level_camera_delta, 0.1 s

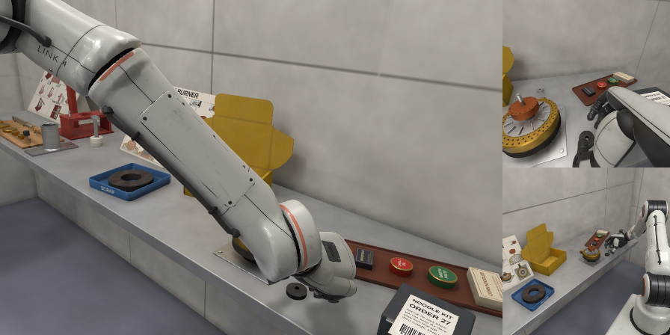R 124 442 585, -20 83 53, 94 0 35, 27, tips 23 33 155, 23 100 156, 9 62 106, -14 57 93, -30 55 85. Camera 1285, 3 36 93, 100 -7 0

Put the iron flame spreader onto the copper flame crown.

R500509499499501500500t500501500i500500500m500500500r500500500l500500500
